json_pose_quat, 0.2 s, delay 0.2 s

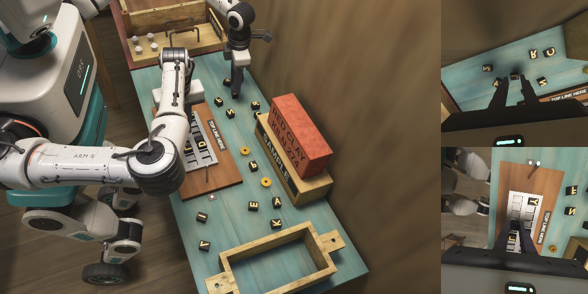R 369 7 76, 0 0 -100, 95 31 0, 25. L 542 212 56, 0 0 -100, 14 -99 0, 33. Base. Camera 437 -598 845, 4 57 -82, 100 -4 3
{"right": {"position": [0.369, 0.007, 0.076], "rotation": [0.000, -0.589, -0.808, -0.002], "gripper": 0.025}, "left": {"position": [0.542, 0.212, 0.056], "rotation": [0.002, 0.998, 0.069, 0.002], "gripper": 0.033}, "base": [0.000, 0.000, 0.000]}

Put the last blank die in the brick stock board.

{"right": {"position": [0.370, 0.006, 0.055], "rotation": [0.000, -0.586, -0.810, -0.001], "gripper": 0.000}, "left": {"position": [0.541, 0.211, 0.030], "rotation": [0.002, 0.998, 0.069, 0.001]}}
